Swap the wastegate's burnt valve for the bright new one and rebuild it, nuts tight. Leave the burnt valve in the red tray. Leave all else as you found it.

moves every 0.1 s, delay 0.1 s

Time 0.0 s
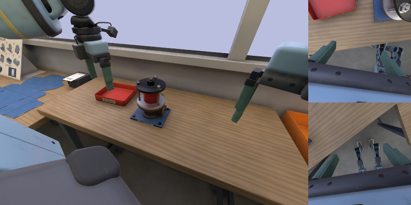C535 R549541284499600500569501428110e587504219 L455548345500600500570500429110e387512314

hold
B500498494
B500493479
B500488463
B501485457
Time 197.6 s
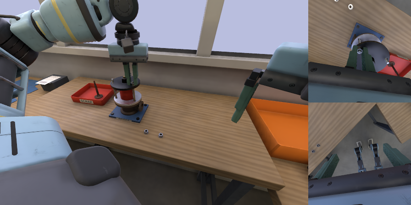C535 R549541284499600500569501428110e587504219 L480552350499600500404499528012e408516333

L501501500500559500500
L501501500499555500510
L501501500499534500500
L500501500500511500500
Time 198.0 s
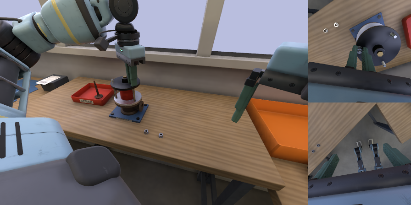C535 R549541284499600500569501428110e587504219 L480552350499600500456500590022e408517333

hold
L500500500500500500500
hold
hold
L500500500500475500500e499501500
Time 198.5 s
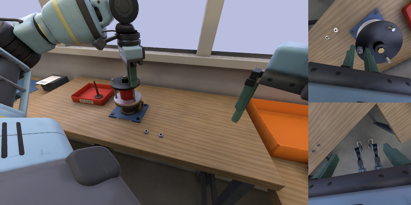C535 R549541284499600500569501428110e587504219 L480552350499600500460500591022e408517333

L500499500500450500500
L500500500501442500500
L500500500501441500500
L500500500500441500500e499498499
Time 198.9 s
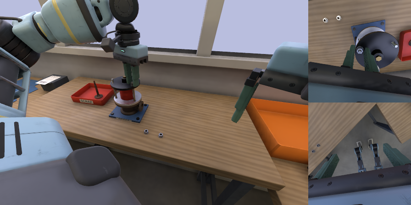C535 R549541284499600500569501428110e587504219 L480552350499600501410499543022e408516333

L500500500500441500500
L500500500500441500500
L500499500501442500500
L499500500501442500500
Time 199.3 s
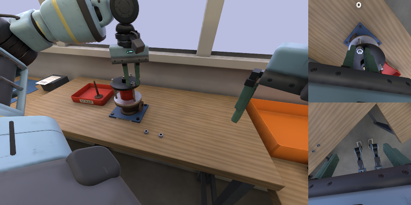C535 R549541284499600500569501428110e587504219 L480552350499600500410499456022e408514332

L500500500500441499500
L500500500500441499500e501496498
L500500500500441500500
L500500500500441500500
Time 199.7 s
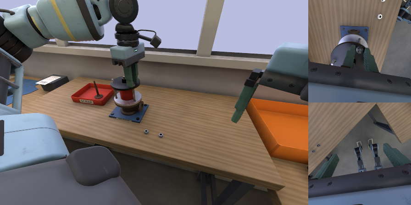C535 R549541284499600500569501428110e587504219 L480552350500600500478500402022e407512330

L500499500500441500500
L500500500500441500500
L500500500501441500500e500493496
L500500500500442500500
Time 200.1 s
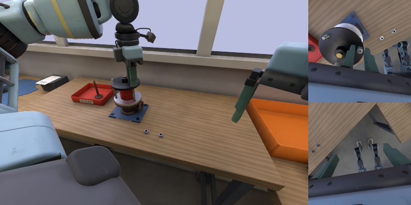C535 R549541284499600500569501428110e587504219 L480552350499600500563501422022e407508328

L500500500500443499500
L500500500501450500500
L500499500500460500478
L500500500500477500500
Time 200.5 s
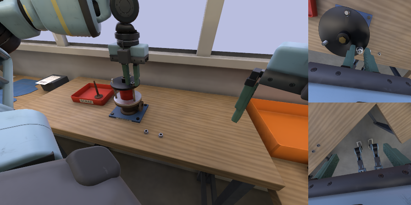C535 R549541284499600500569501428110e587504219 L480552350499600501600501491022e408504326

hold
hold
L500500500500504500500
L500501500500525500500
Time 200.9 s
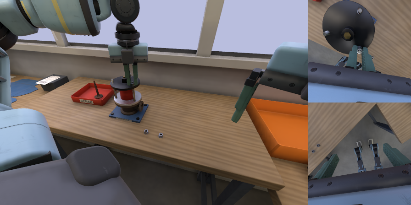C535 R549541284499600500569501428110e587504219 L480552350499600501600501503012e408503326

L500501500500547500500
L500501500499557500500
L500501500499559500500
L500501500500559501500
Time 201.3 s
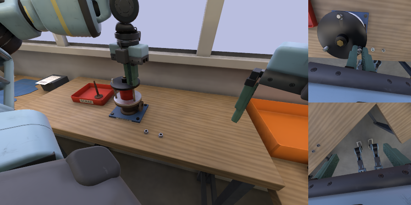C535 R549541284499600500569501428110e587504219 L480552350500600500579500438012e407508328

L500501500500559501500e500512507
L500501500499559500500
L500501500499559500500
L500501500500559500500
